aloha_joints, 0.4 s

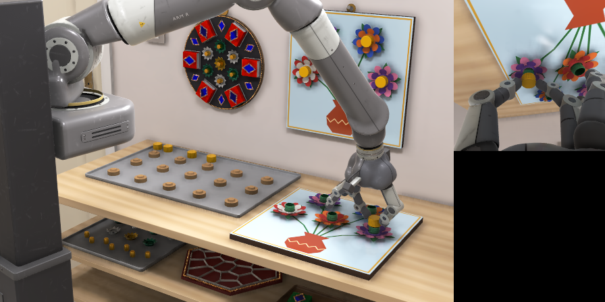R joints 49 63 13 82 -4 28 -140, 622 -386 874, 29 4 -96, 5 100 5, 27, tips 0 -27 176, 30 111 167, 0 23 178, -30 112 167. Torso joints 903. Base. Camera -680 -1134 1527, 69 65 -32, 69 -72 1
[0.846, 1.102, 0.232, 1.431, -0.066, 0.494, -2.447, 0.18, 0.000, -0.027, 0.176, 0.030, 0.111, 0.167, 0.000, 0.023, 0.178, -0.030, 0.112, 0.167, 0.903, 0.000, 0.000, 0.000]

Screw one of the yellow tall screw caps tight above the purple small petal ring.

[0.847, 1.123, 0.233, 1.419, -0.067, 0.482, -2.446, 0.08, 0.000, -0.025, 0.176, 0.030, 0.112, 0.167, 0.000, 0.020, 0.177, -0.030, 0.117, 0.163, 0.903, 0.000, 0.000, 0.000]
